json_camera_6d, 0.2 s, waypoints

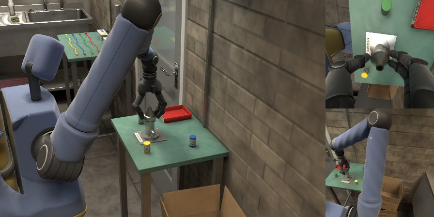R -59 26 1767, -1 91 43, 92 -16 37, 50, tips 0 -38 176, 15 34 178, -15 34 178. Camera 1789, 1 -90 -43
{"arm": {"position": [-0.059, 0.026, 1.767], "rotation": [-0.400, -0.394, 0.828, 0.917, -0.161, 0.366], "gripper": 0.050, "thumb": [0.000, -0.038, 0.176], "index": [0.015, 0.034, 0.178], "middle": [-0.015, 0.034, 0.178]}}

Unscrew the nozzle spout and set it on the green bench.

{"arm": {"position": [-0.058, 0.026, 1.767], "rotation": [-0.084, -0.427, 0.900, 0.996, -0.028, 0.079], "gripper": 0.057, "thumb": [0.000, -0.041, 0.176], "index": [0.015, 0.038, 0.177], "middle": [-0.015, 0.039, 0.178]}}
